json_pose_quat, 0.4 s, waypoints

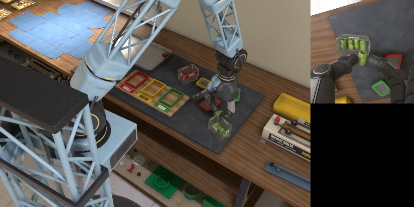R 519 -274 113, 1 2 -100, 39 92 2, 16, tips 0 -20 175, 30 115 165, 0 19 178, -30 115 165. Base. Camera -445 -563 1119, 61 37 -70, 52 -86 0
{"arm": {"position": [0.519, -0.274, 0.113], "rotation": [0.000, 0.201, 0.979, 0.012], "gripper": 0.016, "thumb": [0.000, -0.020, 0.175], "index": [0.030, 0.115, 0.165], "middle": [0.000, 0.019, 0.178], "ring": [-0.030, 0.115, 0.165]}, "base": [0.000, 0.000, 0.000]}

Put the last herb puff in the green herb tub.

{"arm": {"position": [0.512, -0.284, 0.099], "rotation": [0.002, 0.213, 0.977, 0.011], "gripper": 0.002, "thumb": [0.000, -0.019, 0.175], "index": [0.030, 0.120, 0.160], "middle": [0.000, 0.017, 0.177], "ring": [-0.030, 0.121, 0.160]}}
